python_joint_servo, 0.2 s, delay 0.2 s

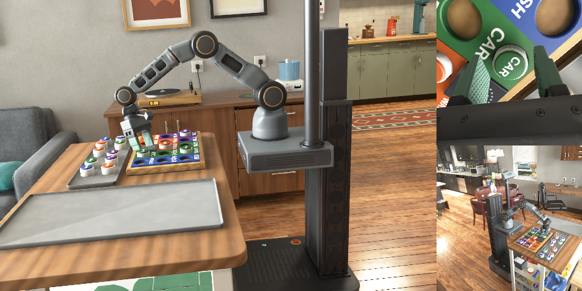R joints -6 43 82 13 69 38, 548 92 870, -24 19 -95, 61 79 0, 55. Torso joints 440. Base. Camera 337 1562 1291, -4 -96 -29, -100 6 -7
arm.servo_j([-0.105, 0.744, 1.429, 0.230, 1.202, 0.655])
arm.gripper.move(0.055)
torso.move(0.440)
base.move(0.000, 0.000, 0.000)

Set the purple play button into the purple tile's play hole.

arm.servo_j([-0.074, 0.891, 1.119, 0.309, 1.255, 1.109])
arm.gripper.move(0.058)
